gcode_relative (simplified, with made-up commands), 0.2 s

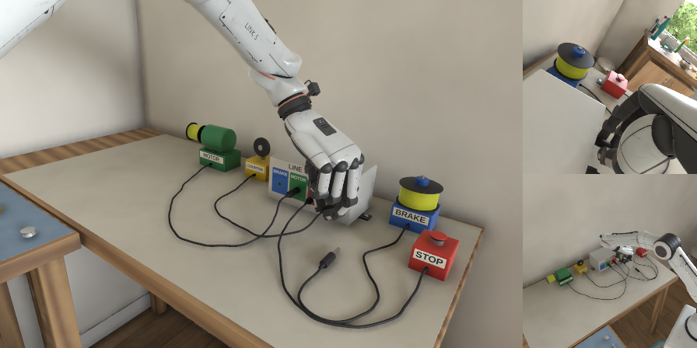R 692 -239 53, 3 -1 -100, -42 -91 0, 6, tips 20 49 176, 33 78 178, 5 76 177, -14 57 89, -30 56 81. Base. Camera 28 -303 384, 88 27 -38, 31 -95 3

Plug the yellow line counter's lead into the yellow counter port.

G91 G1 X6.3 Y-1.7 Z-0.1 A-0.2 B-0.1 C0.0 S0.0
M100 (ring) 0.1 0.5 -2.9
M100 (little) 0.2 0.2 -1.6
